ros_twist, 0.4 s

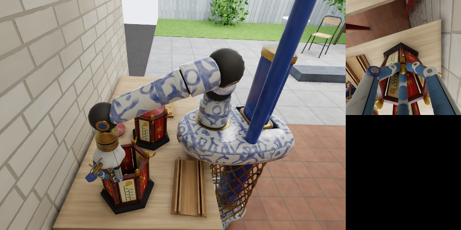R 496 261 208, 6 -3 -100, 58 -81 6, 12, tips 0 -15 146, 12 7 146, -12 6 147. Base. Camera 387 682 765, -16 -79 -60, -99 16 4

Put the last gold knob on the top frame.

twist: {linear: {x: 0.000, y: 0.000, z: 0.000}, angular: {x: 0.00, y: 0.00, z: 0.00}}
gripper: {position: 0.011}
thumb: {thumb_x: 0.000, thumb_y: -0.021, thumb_z: 0.009}
index: {index_x: 0.031, index_y: 0.014, index_z: 0.015}
middle: {middle_x: -0.027, middle_y: 0.016, middle_z: 0.013}
cmd_vel: {linear: {x: 0.000, y: 0.000}, angular: {z: 0.000}}
